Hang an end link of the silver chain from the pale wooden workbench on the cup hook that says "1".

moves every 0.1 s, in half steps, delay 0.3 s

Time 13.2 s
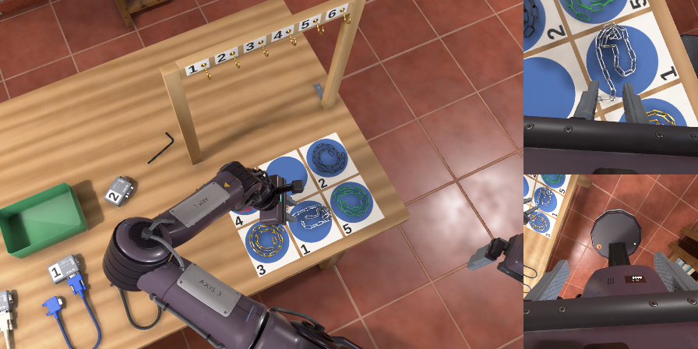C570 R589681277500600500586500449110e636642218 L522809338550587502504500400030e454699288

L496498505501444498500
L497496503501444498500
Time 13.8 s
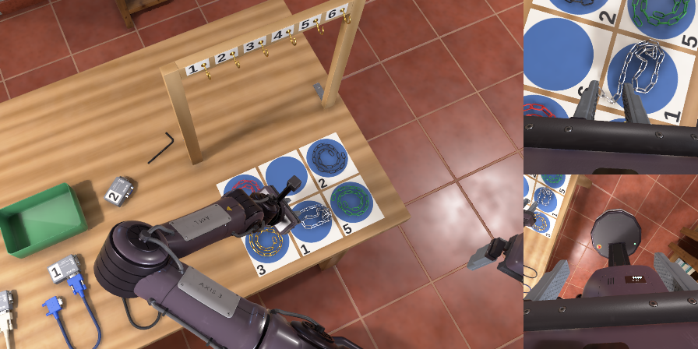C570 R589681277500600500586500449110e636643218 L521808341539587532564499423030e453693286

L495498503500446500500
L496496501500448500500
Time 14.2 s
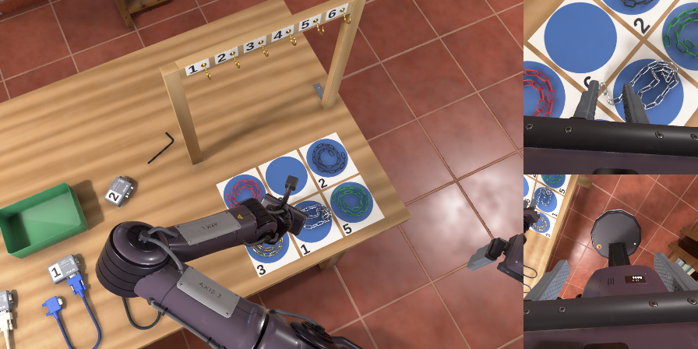C570 R589681277500600500586500449110e636643218 L520808342521587545590500457030e453697287

L496498499500480500500
L499498497499490502500
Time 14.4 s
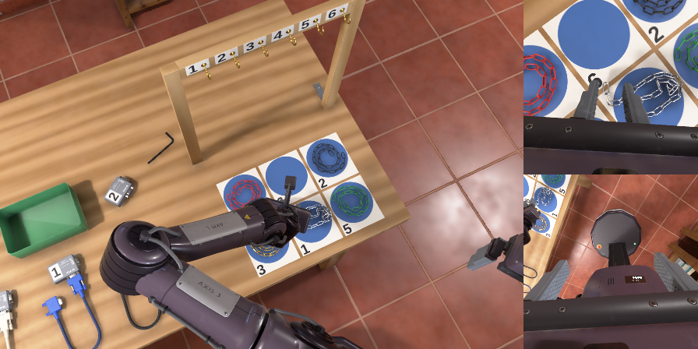C570 R589681277500600500586500449110e636643218 L520808342512587548597500476030e453701288

hold
hold
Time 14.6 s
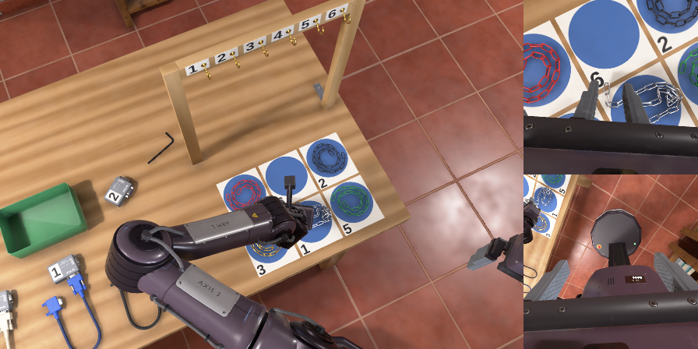C570 R589681277500600500586500449110e636643218 L519808343506587550599500490030e453705289

L500504500502504501497
L499510504503508499500
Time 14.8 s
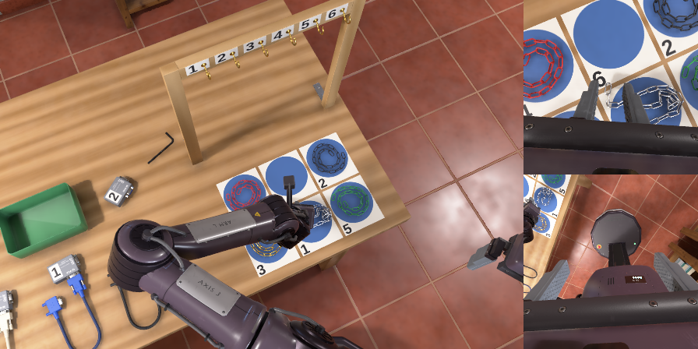C570 R589681277500600500586500449110e636642218 L519808343503587550600500494030e454706289

L496514505501510498500
L497514503500512500500
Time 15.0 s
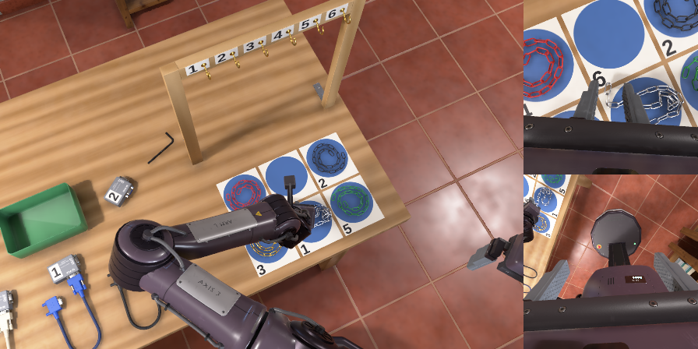C570 R589681277500600500586500449110e636642218 L519808343503587550600500494030e454707290

L499512502500508500497
L500508500
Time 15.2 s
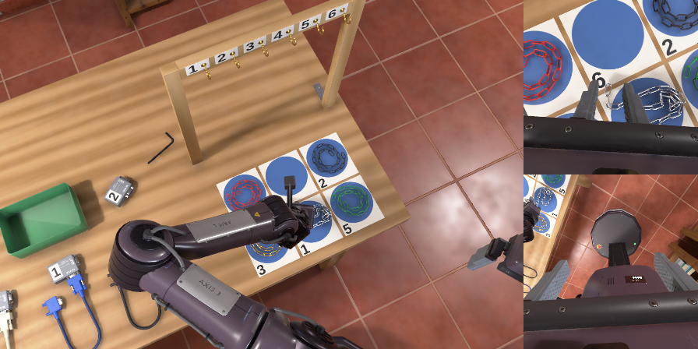C570 R589681277500600500586500449110e636642218 L519809344504586550600500492030e454706289

L501508498500500500497
L501506496
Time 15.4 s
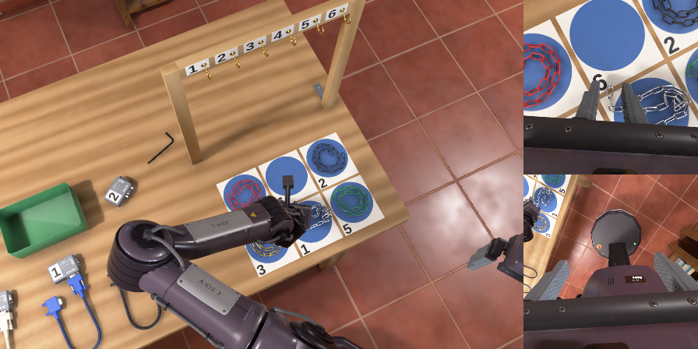C570 R589681277500600500586500449110e636642218 L518811344506586550599500487027e454706289

L501504496500500500497
L501504498
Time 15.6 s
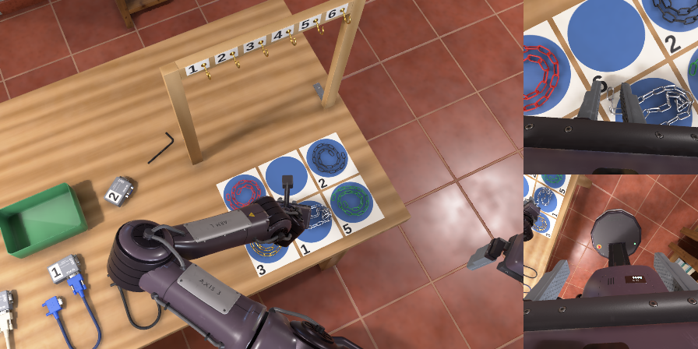C570 R589681277500600500586500449110e636642218 L518812345507587550599500486024e454706289

hold
L499502497500500500497
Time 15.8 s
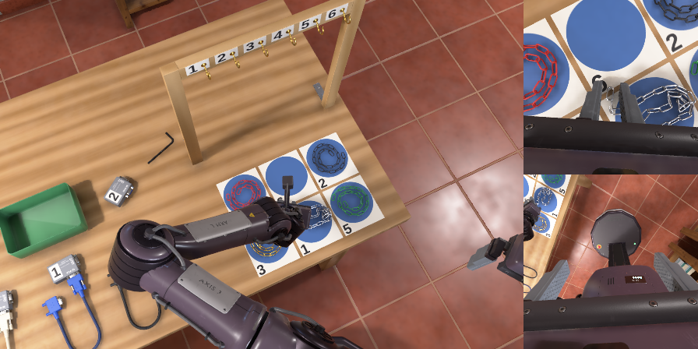C570 R589681277500600500586500449110e636642218 L518813345507587550599500486021e454707290

hold
L501502498500500500497
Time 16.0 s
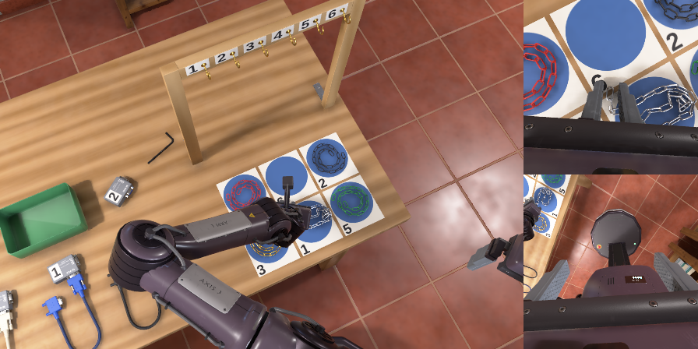C570 R589681277500600500586500449110e636642218 L518814344507587550599500486019e454707290

hold
L503502499500500500497
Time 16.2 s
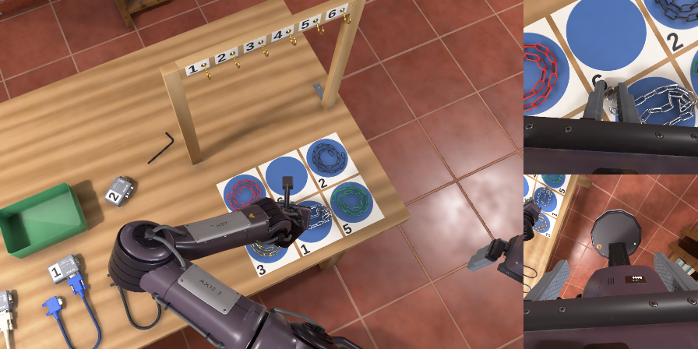C570 R589681277500600500586500449110e636642218 L518814345507586550599500486016e454707290

hold
L501502498500500500497
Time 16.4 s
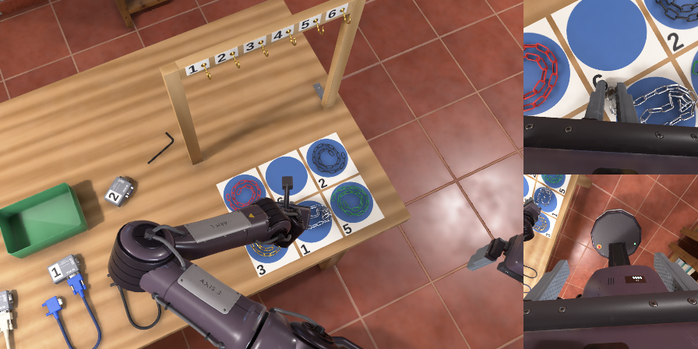C570 R589681277500600500586500449110e636643218 L518814345507586550599500486013e454707290

hold
hold
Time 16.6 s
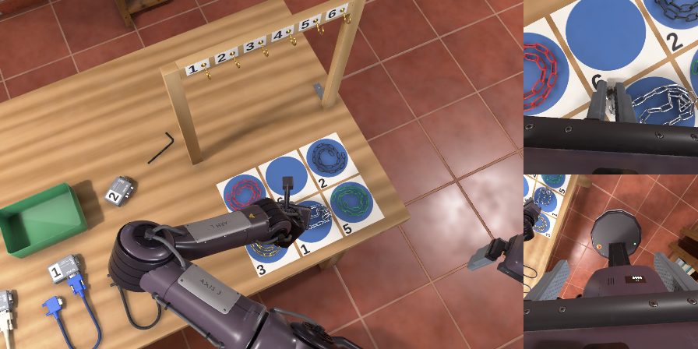C570 R589681277500600500586500449110e636643218 L518814344507586550599500486010e454708290

hold
hold
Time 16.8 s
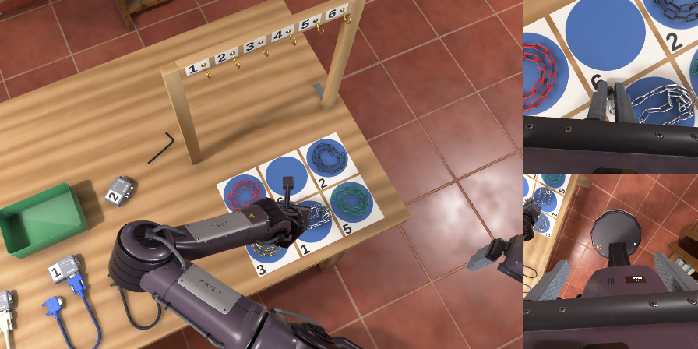C570 R589681277500600500586500449110e636643218 L519814344507586550599500486009e454708290

hold
L499496497
L499492497
L500480500
L501470498502498501500
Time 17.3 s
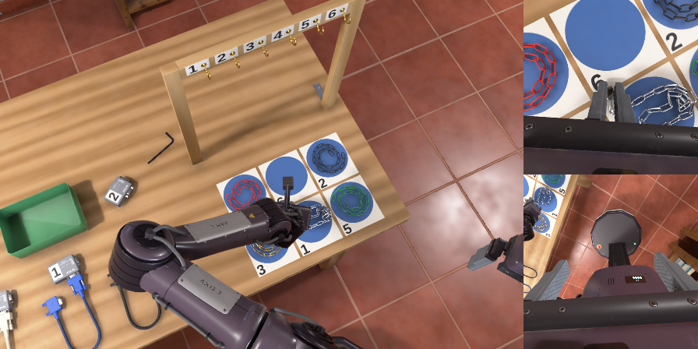C570 R589681277500600500586500449110e636643218 L519814344507586550599500486009e454708290

L503462497
L504454499503498499500
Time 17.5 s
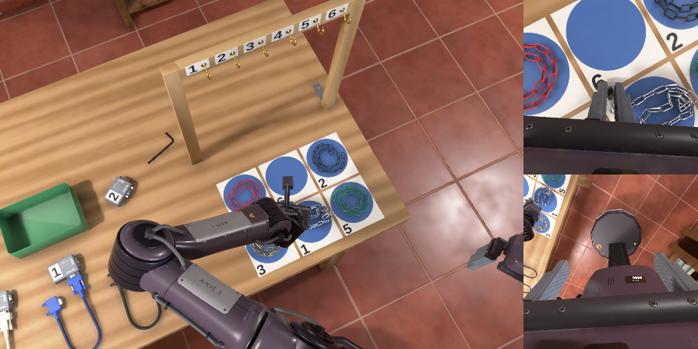C570 R589681277500600500586500449110e636643218 L518813344507587550599500486009e454707290

L506444502504496499500
L506436502504494501500
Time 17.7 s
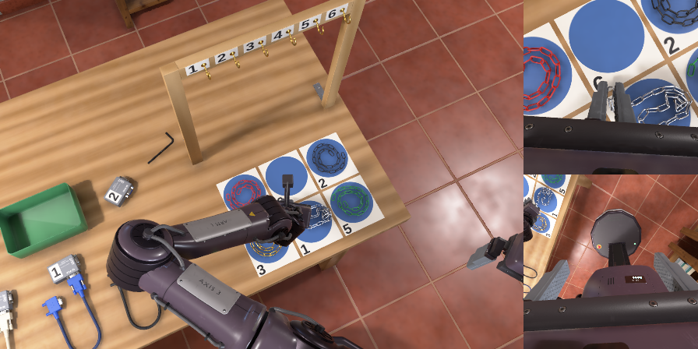C570 R589681277500600500586500449110e636643218 L518810345507586550599500487009e453705289

L506426500504494499500
L508418501504494499500
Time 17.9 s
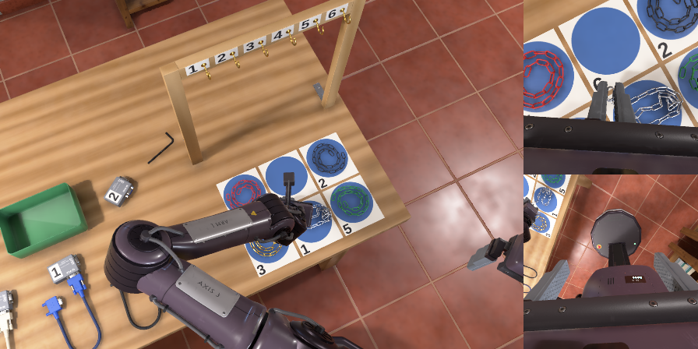C570 R589681277500600500586500449110e636642218 L519805345507586551599500487009e453702288

L510410501506492500500
L510406503508490501500e495514496
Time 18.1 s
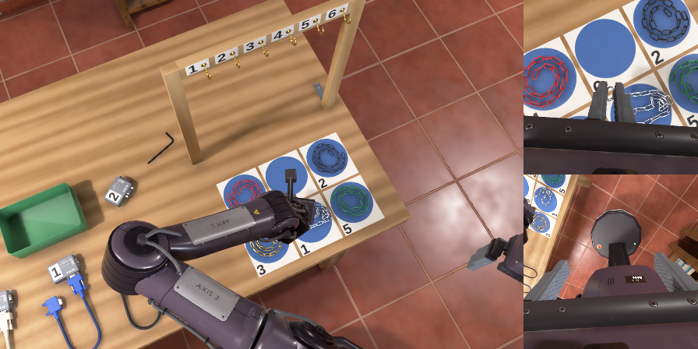C570 R589681277500600500586500449110e636642218 L519798345505585552599500489009e453700287

L511404504508490501500e499528508
L514406502506490500500
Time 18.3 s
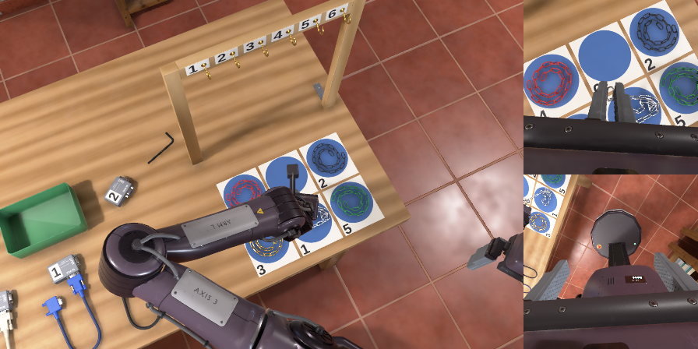C570 R589681277500600500586500449110e636643218 L520789345505584554600500492009e452697285

L508432501504492501500
L504458501504496501500
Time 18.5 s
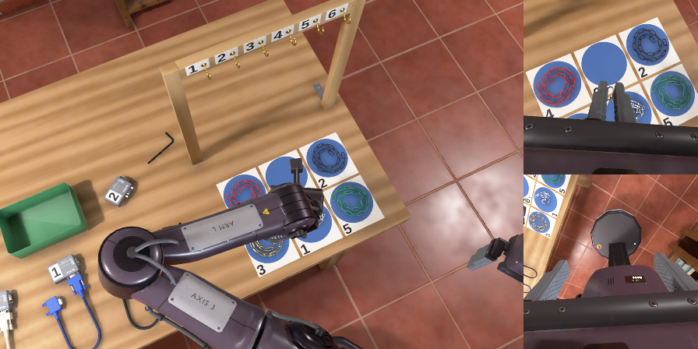C570 R589681277500600500586500449110e636642218 L521779346503582557600500495009e452697284

L504470501504496501500e505498510
Re499502504 L503470499e508476509
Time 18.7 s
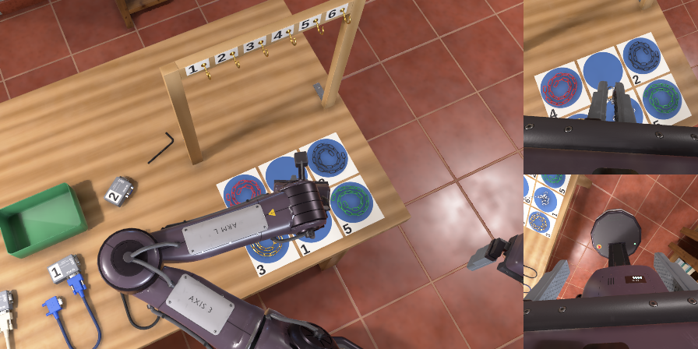C570 R589681277500600500586500449110e636642218 L522768346501581559600500499009e452700286

L503470497502498501500e511468506
L505468497504496499500e511468506
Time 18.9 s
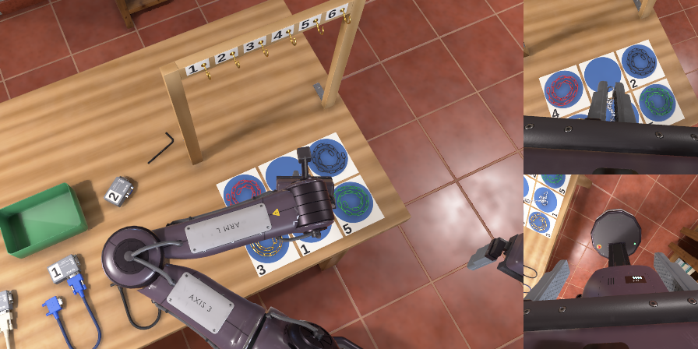C570 R589681277500600500586500449110e636642218 L523763347499580560600500501009e453703288

L506456500504496499500e511444497
L510430501506494500500e526392483
